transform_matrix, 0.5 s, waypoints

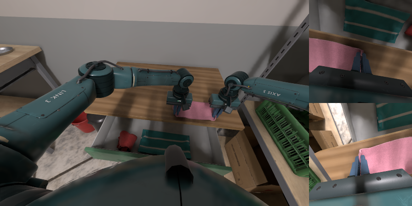R 504 -241 823, -1 -1 -100, 0 100 -1, 5. L 495 -45 821, -1 0 -100, 0 100 0, 4. Base. Camera 107 12 1295, 67 10 -73, 15 -99 0
right matrix: -1.000 -0.004 -0.005 0.504 -0.004 1.000 -0.006 -0.241 0.005 -0.006 -1.000 0.823; gripper: 0.005
left matrix: -1.000 -0.003 -0.010 0.495 -0.003 1.000 -0.003 -0.045 0.010 -0.003 -1.000 0.821; gripper: 0.004
base: 0.000 0.000 0.000

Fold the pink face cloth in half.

right matrix: -1.000 -0.004 -0.008 0.503 -0.004 1.000 -0.007 -0.200 0.008 -0.007 -1.000 0.822; gripper: 0.000
left matrix: -1.000 -0.003 -0.011 0.494 -0.003 1.000 0.001 -0.003 0.011 0.001 -1.000 0.819; gripper: 0.000
